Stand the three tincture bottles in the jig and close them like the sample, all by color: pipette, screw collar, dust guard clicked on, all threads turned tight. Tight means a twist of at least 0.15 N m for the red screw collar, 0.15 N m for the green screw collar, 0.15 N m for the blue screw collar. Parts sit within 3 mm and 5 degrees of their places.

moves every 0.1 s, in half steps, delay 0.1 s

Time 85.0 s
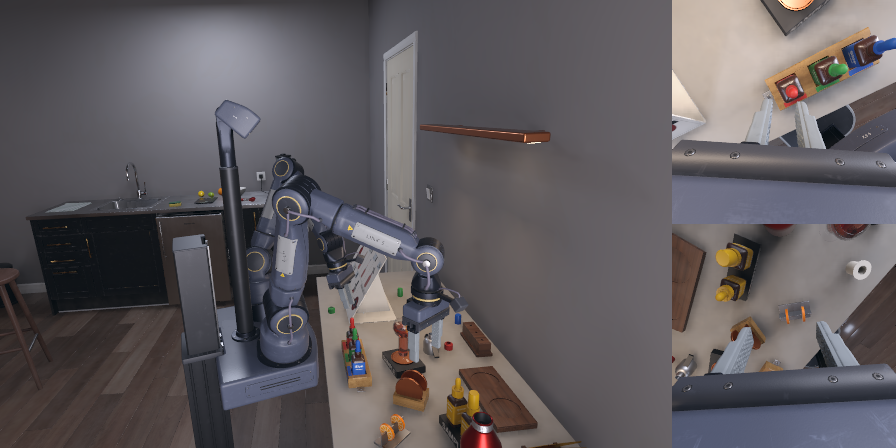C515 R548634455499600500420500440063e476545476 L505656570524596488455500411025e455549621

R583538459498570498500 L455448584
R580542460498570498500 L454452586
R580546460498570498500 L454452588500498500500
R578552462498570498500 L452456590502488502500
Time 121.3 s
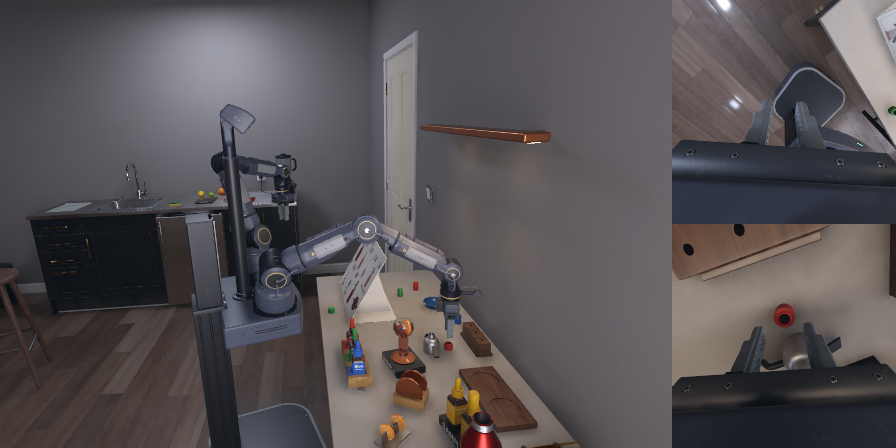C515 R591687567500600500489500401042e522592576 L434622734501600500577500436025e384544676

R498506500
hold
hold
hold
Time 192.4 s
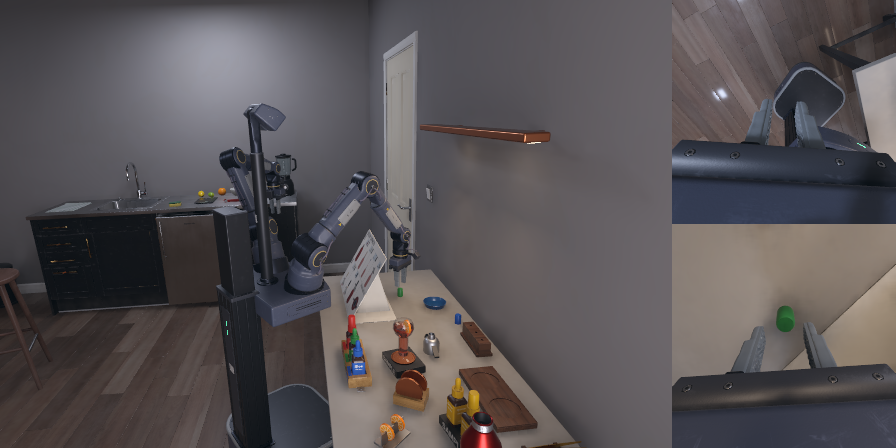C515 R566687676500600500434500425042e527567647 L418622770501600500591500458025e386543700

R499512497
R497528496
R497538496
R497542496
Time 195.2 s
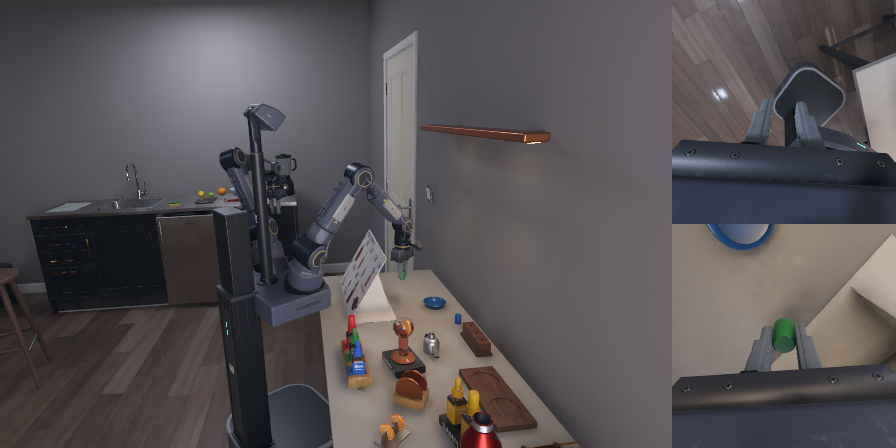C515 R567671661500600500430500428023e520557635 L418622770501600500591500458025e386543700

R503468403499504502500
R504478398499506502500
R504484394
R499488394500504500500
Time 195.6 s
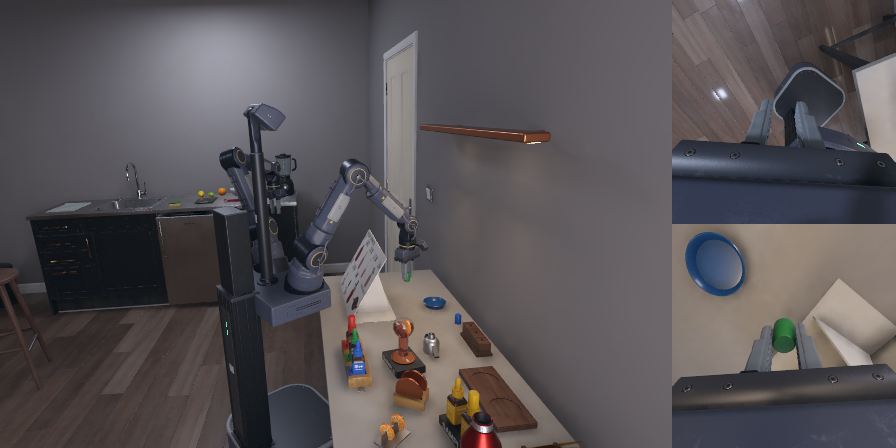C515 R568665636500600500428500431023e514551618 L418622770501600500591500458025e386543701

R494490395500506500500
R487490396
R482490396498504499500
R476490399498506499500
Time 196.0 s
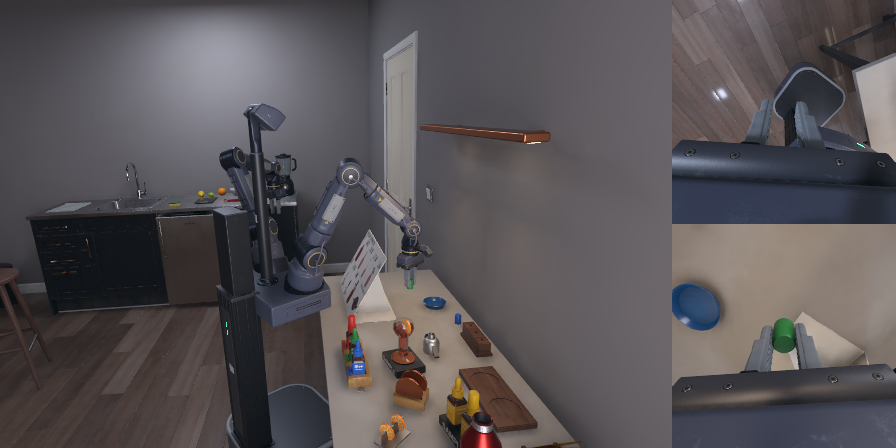C515 R566663616500600501426500433023e511550610 L418622770501600500591500458025e386543701

R467490399500506500500
R458488404500504500500
R452488410500504500500
R446490413500504500500
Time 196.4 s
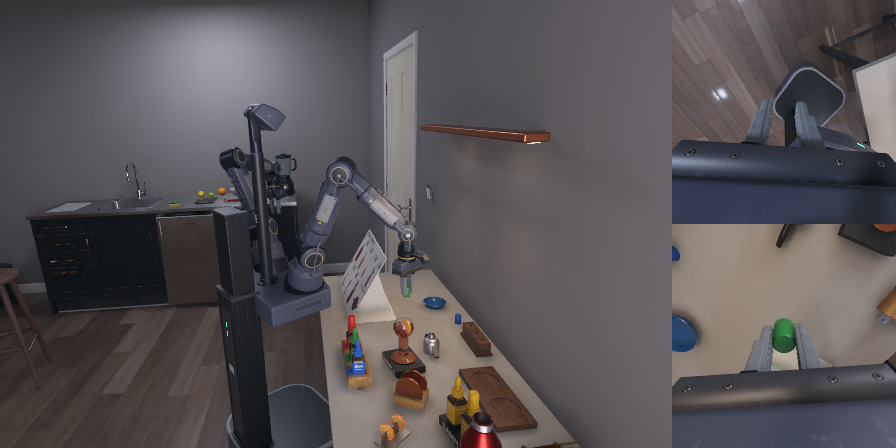C515 R557660592500600501423501436023e501547601 L418622769501600500591500458025e386543701

R437490417499504502500
R432490422497506501500
R428490426
R424490429500504500500
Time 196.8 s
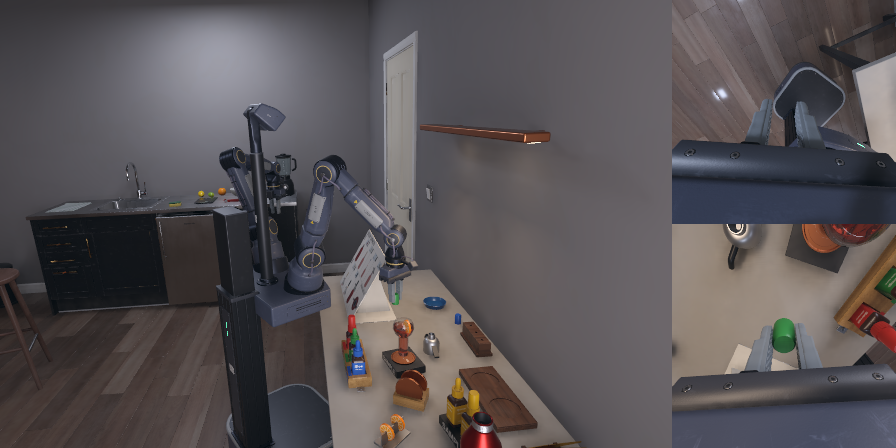C515 R542658574500600500421500439023e491545596 L418622769501600500591500458025e386543701

R422492432500506500500
R420494433
R418494432499504502500
R420496433499506502500
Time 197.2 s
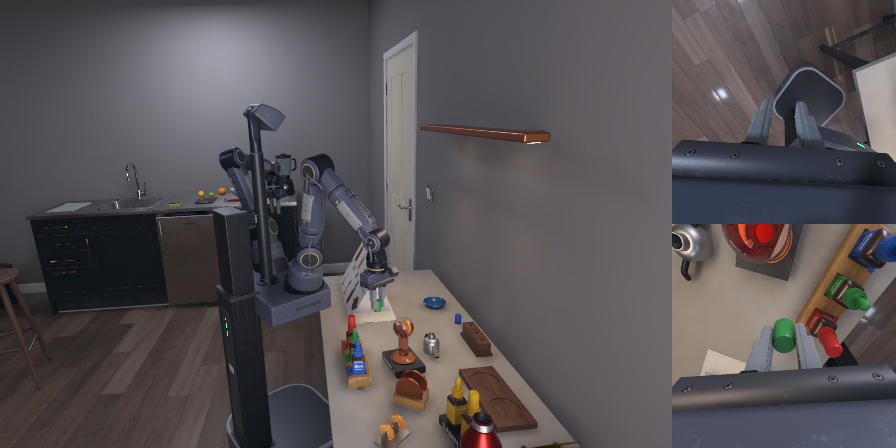C515 R527657561500600500419501441023e483544595 L418622769501600500591500458025e386543701

R425502436
R434508445500504500500
R450512458
R471516474
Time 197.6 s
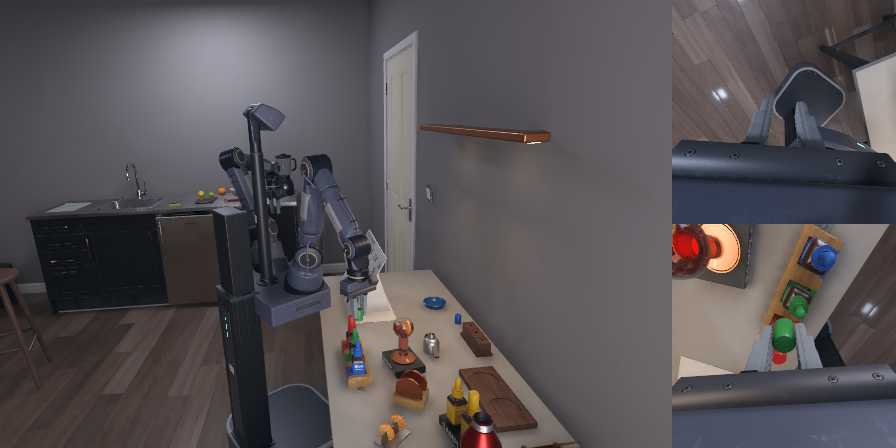C515 R511658547500600501417501444023e485544595 L418622769501600500591500458025e386543701

R489518490
R496512498
R498504499500502500500
hold
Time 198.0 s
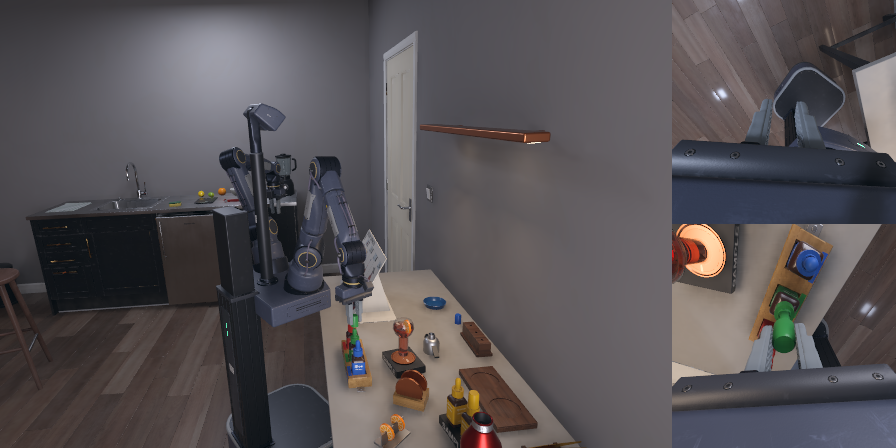C515 R509661546500600500417500444023e490545595 L418622769501600500591500458025e386543701

hold
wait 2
R501498503
R500498504
hold
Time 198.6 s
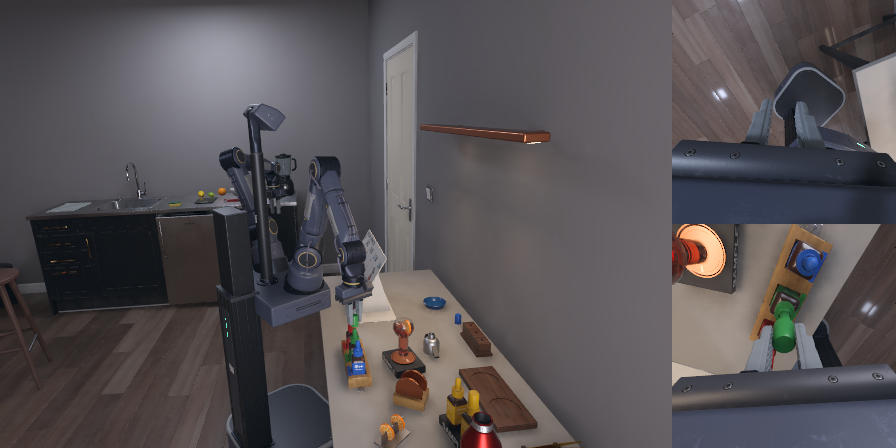C515 R509661546500600500416500445023e490545595 L418622769501600500591500458025e386543701

hold
hold
R499514497
R500528496
R499534497
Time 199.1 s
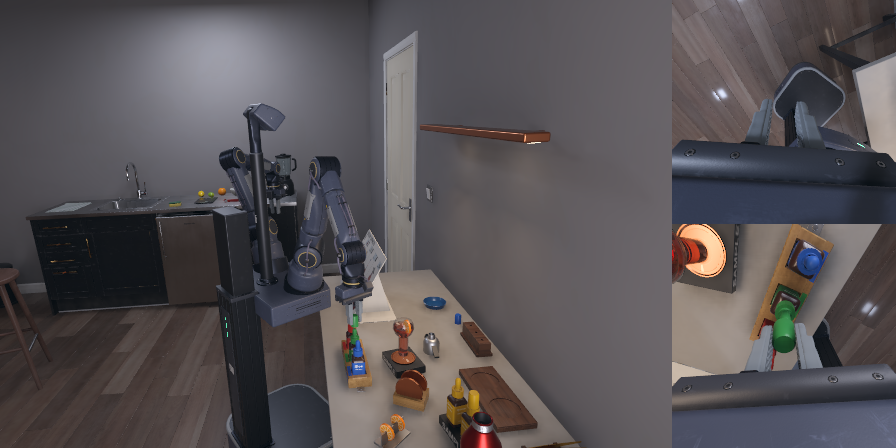C515 R509662546500600501417500445023e492545595 L418622769501600500591499458025e386543701

R498538499
R499536502
R500532500
R500524500
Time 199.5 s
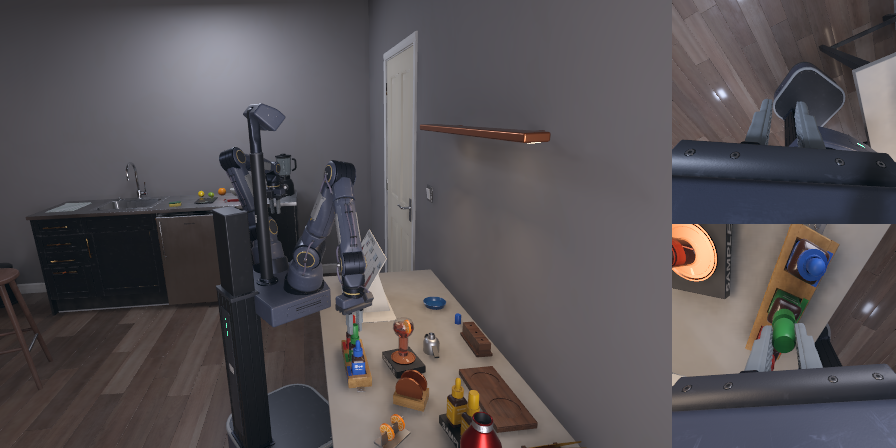C515 R509670546500600501416500445023e503550593 L418622769501600500591500458025e386543701

R499524502
R499524502
R499520502
R499510502
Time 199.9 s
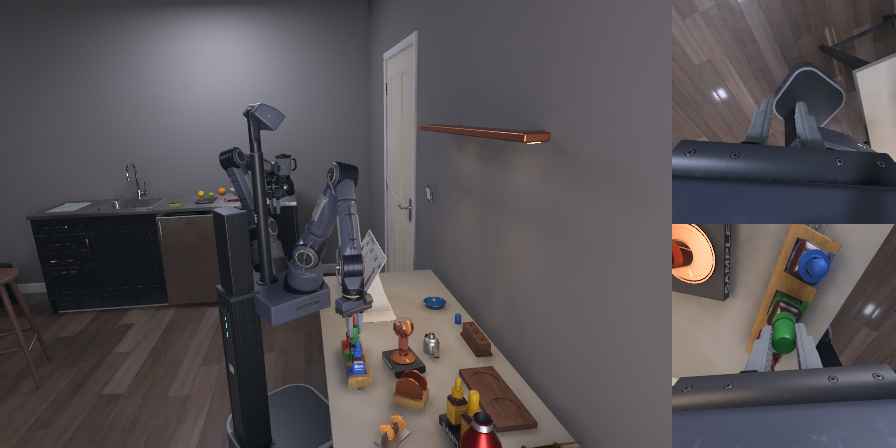C515 R509671546501600500416501445023e505551593 L418622770501600500591499458025e386543701

R499500502
R499492502
R499484502
hold
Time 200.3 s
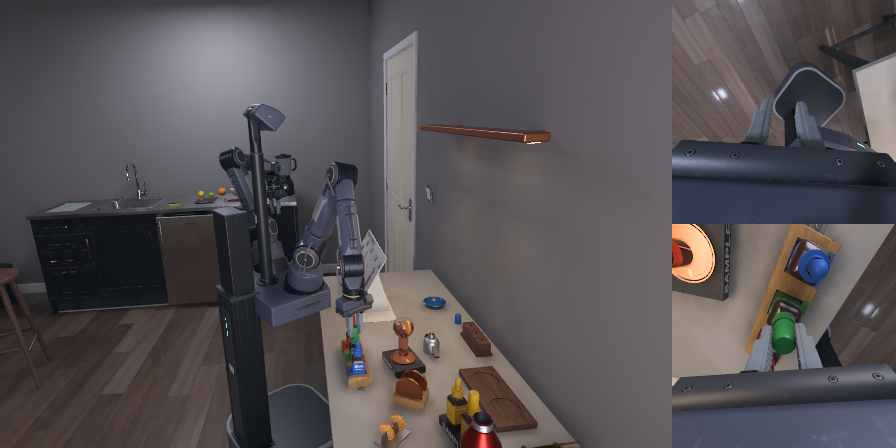C515 R509671546500600500417500445023e503551593 L418622769501600500591500458025e386544701

R497492501
hold
hold
R500502500
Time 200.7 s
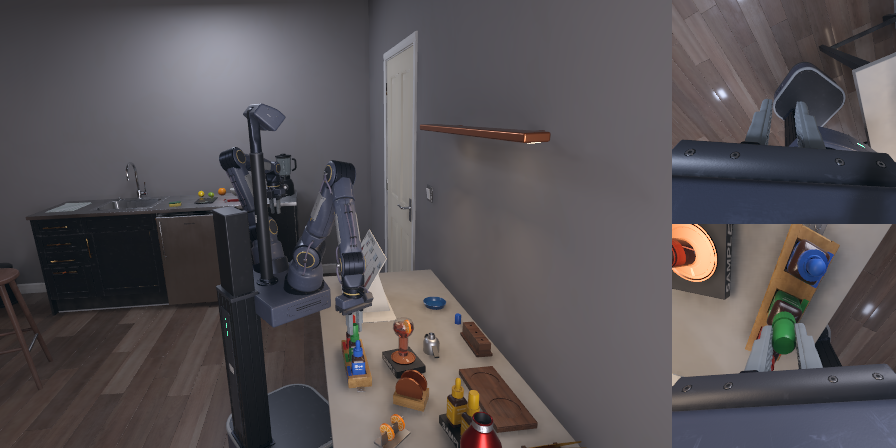C515 R509670546501600500417501445023e502549594 L418621769501600500591500458025e386543701

R500506500
R499508502
R499506502500500500511
hold
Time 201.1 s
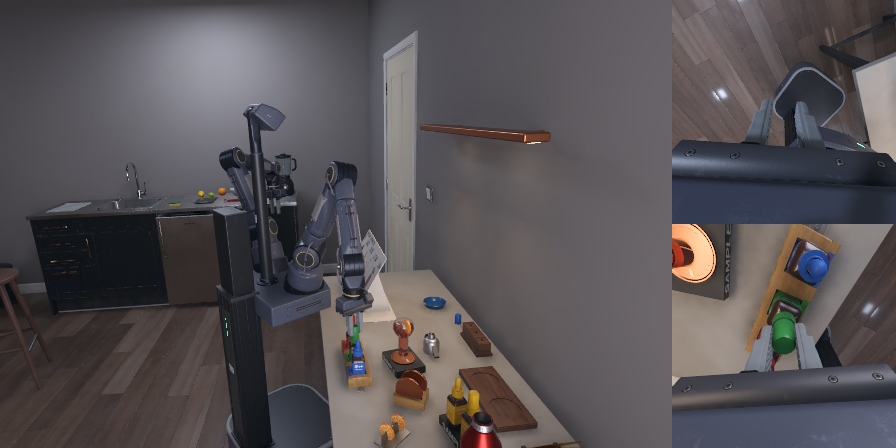C515 R509671546500600500416500445023e503550593 L418622769501600500591500458025e386543701

hold
hold
R500496500
R500482500
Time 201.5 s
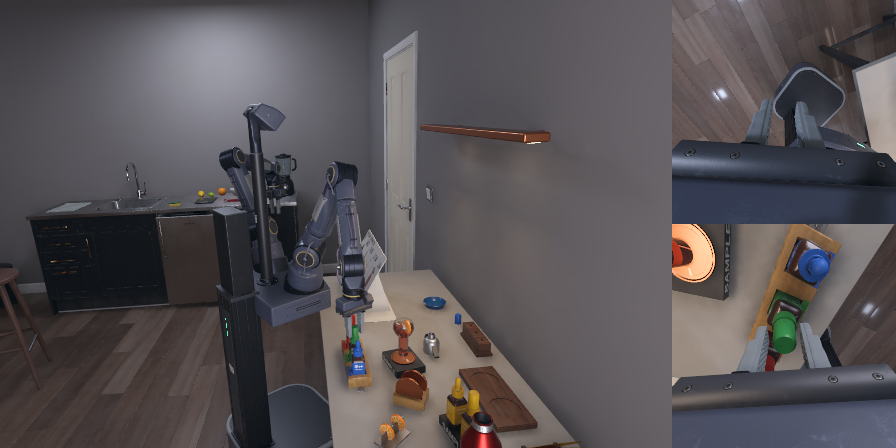C515 R509671546500600500416500445034e504551593 L418622769501600500591500458025e386543701

R500466500
R503456504500498500500
R511454508500494500503
R537466524500488500500
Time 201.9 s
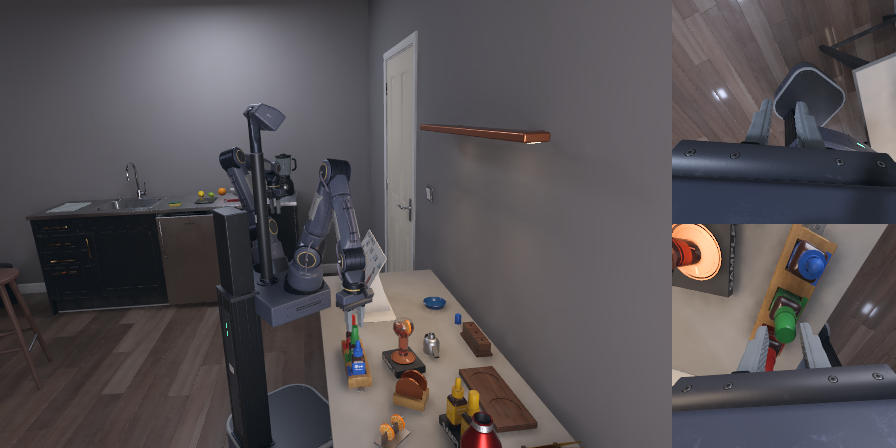C515 R510665546500600500417500444034e496547595 L418622769501600500591500458025e386543701

R565482543500482500504
R586492556500478500500
R590498556500476500500
R596500559500474500500
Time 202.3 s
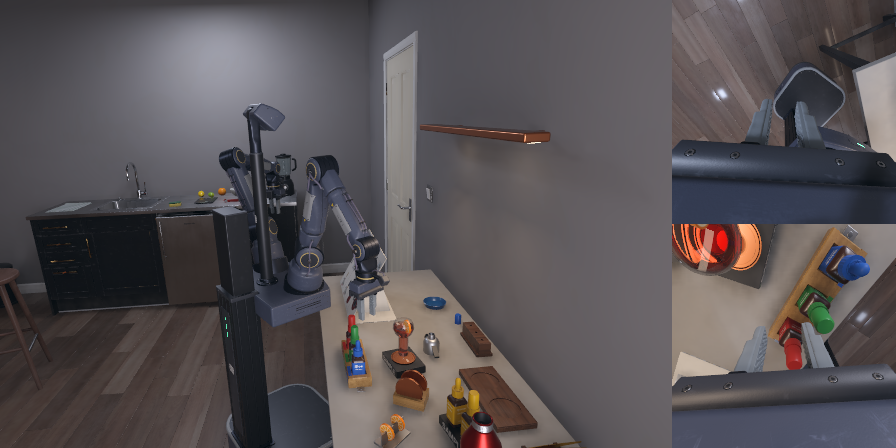C515 R522660554500600500424500435038e488545596 L418622769501600500591500458025e386543701

R593502560500474500503
R592504562500474500500
R590504561501476498500
R591504559501476498500
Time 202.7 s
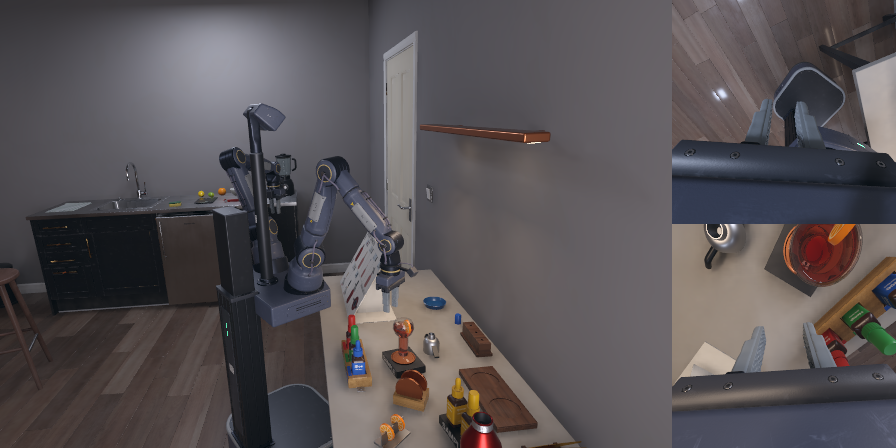C515 R546661569499600500441499419041e500547599 L418622769501600500591500458025e386543701

R591506559500474500500
R593508560500474500500e565526536
R593508560501474498500
R592510557501474498500
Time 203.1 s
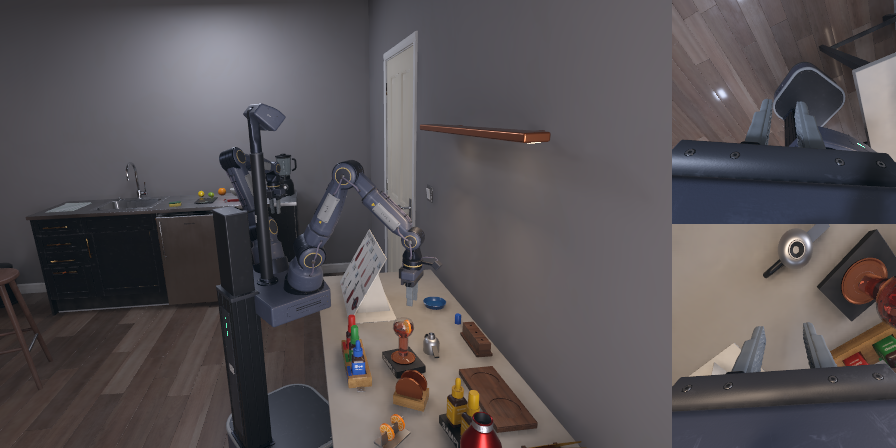C515 R564662581499600500455499411041e511551605 L418622769501600500591500458025e386543701

R590512556501476498500
R591516559501476498500
R588520557500474500500
R589526558500474500500
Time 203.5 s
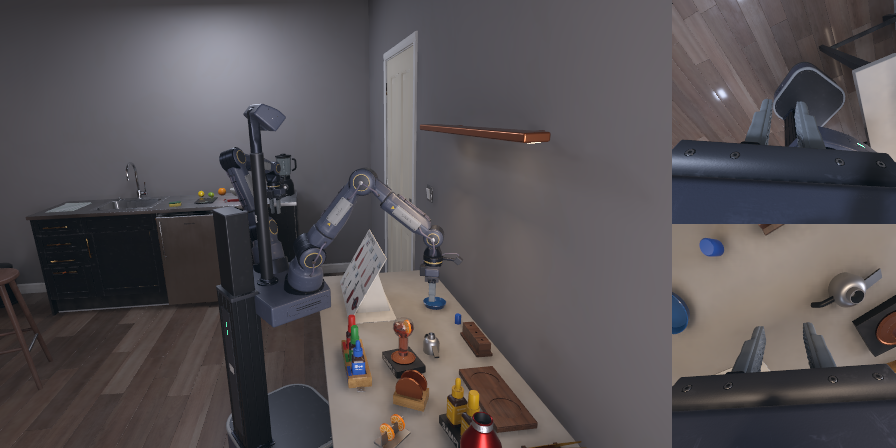C515 R587665595500600500475500403041e528562613 L418622769501600500591500458025e386544700

R587532554501474498500
R581542549501476498500
R572554544501476498500
R549560532501480498500
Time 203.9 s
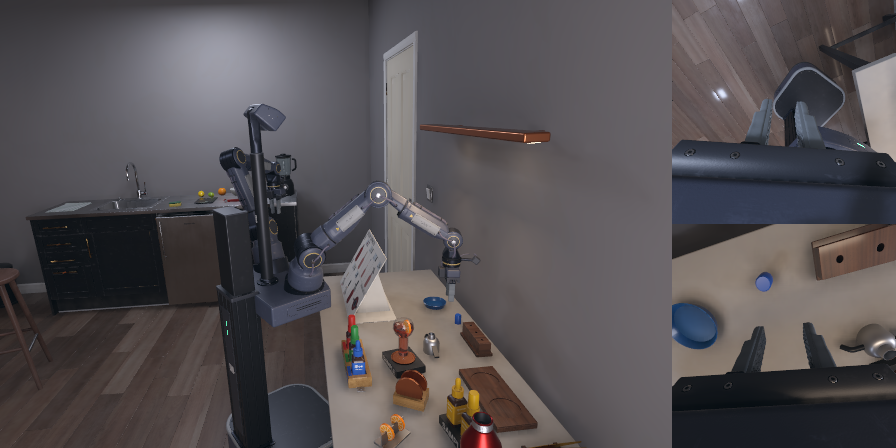C515 R606674607499600500495500400041e541577618 L418622770501600500591500458025e386544700

R530558520499484497500
R514544507499488497500
R504528502
R498512499
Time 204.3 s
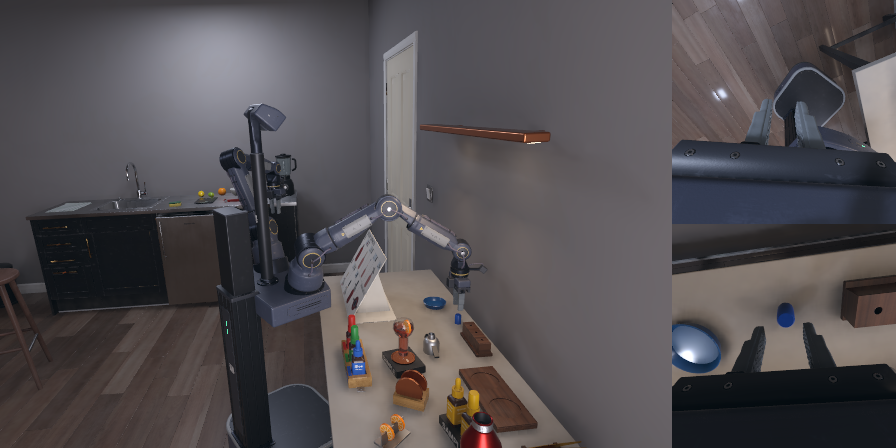C515 R612685611500600500506500400041e546585619 L418622769501600500591500458025e386544700

hold
R498498499500500500500
hold
hold
hold
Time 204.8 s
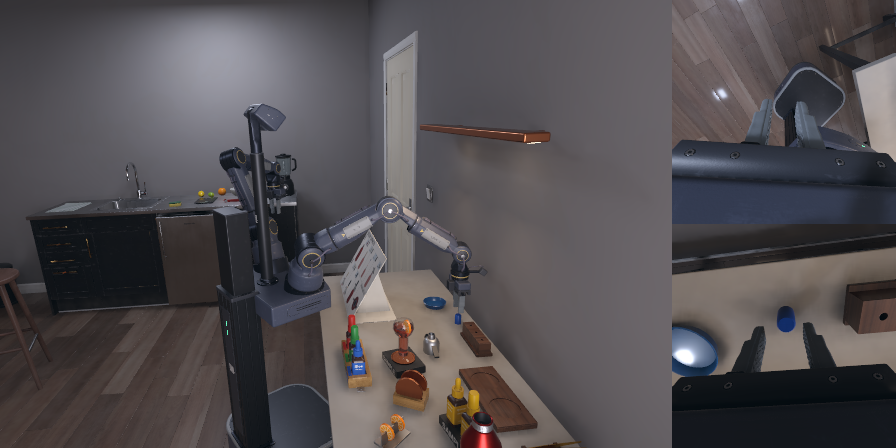C515 R612687611500600500506500400041e546586619 L418622769501600500591500458025e386544700

hold
R496498498
R496496498
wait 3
R498514499
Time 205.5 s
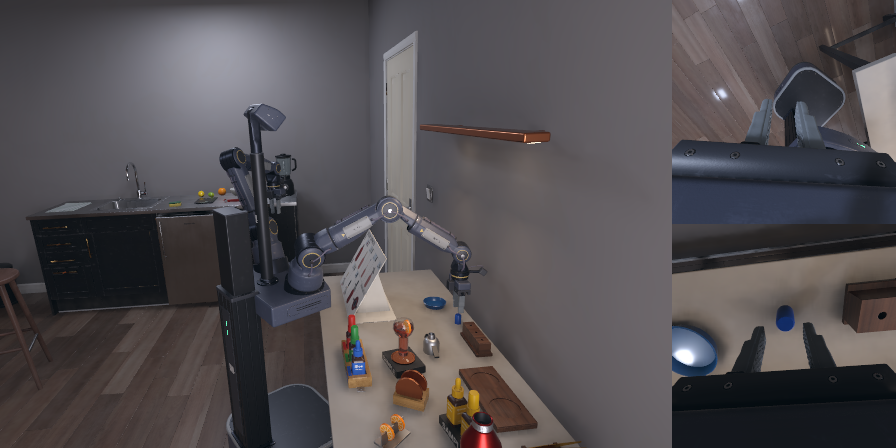C515 R612687611500600500506500400041e546586619 L418622769501600500591500458025e386544700

R497528496
R497538496
R500542500
R500534500
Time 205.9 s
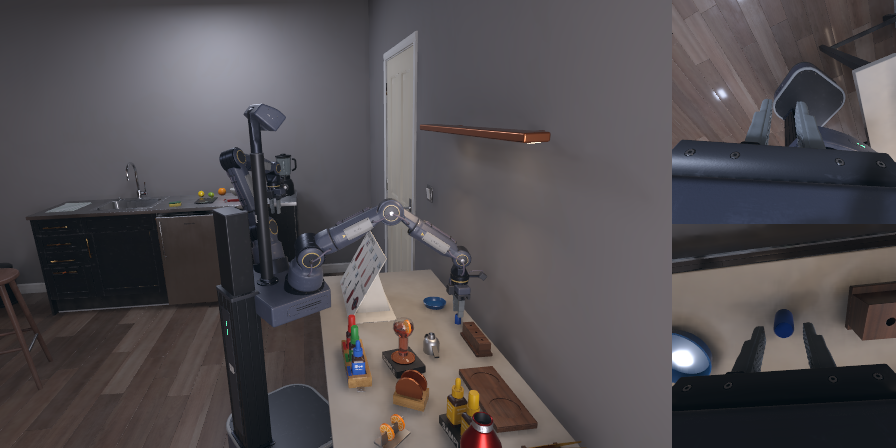C515 R612693610500600500506500400041e548591619 L418622769501600500591500458025e386544700

R498520499
R498510499
R497502501
hold
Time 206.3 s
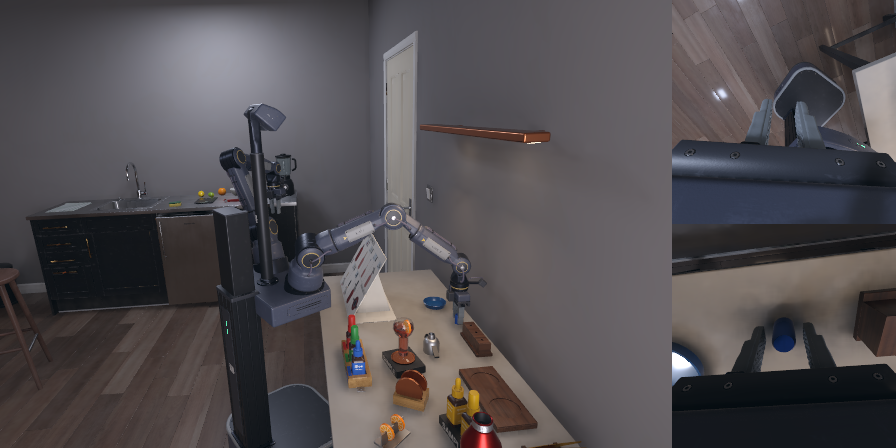C515 R612698610500600500506500400041e549593619 L418622769501600500591500458025e386544700

R497496501500500500460
hold
hold
hold
hold
